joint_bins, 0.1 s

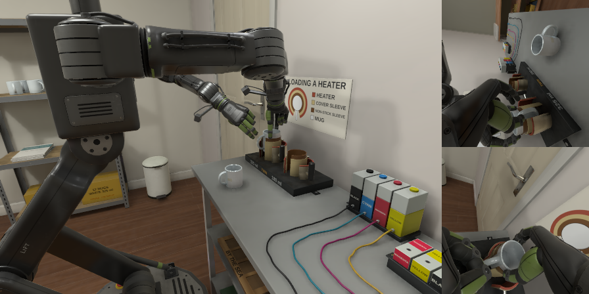R joints 89 6 -108 64 92 -36 11, 582 90 132, -2 3 -100, 65 76 1, 60, tips 15 9 124, 24 84 126, 6 83 125, -10 43 56, -22 42 51. L joints 79 51 -103 118 32 -29 -7, 489 92 142, 69 0 -72, 1 100 0, 30, tips 15 -24 124, 24 -69 125, 6 -69 125, -10 -40 66, -21 -39 60. Torso joints 382. Base. Camera 100 -707 394, 30 90 -32, 94 -33 -5

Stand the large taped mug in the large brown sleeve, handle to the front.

128 128 128 128 128 128 128 120 128 128 128 128 128 128 128 128 128 128 128 128 128 128 128 127 128 129 128 126 127 129 79 128 128 128 128 128 128 128 128 128 128 128 128 128 128 128 128 128 128 128
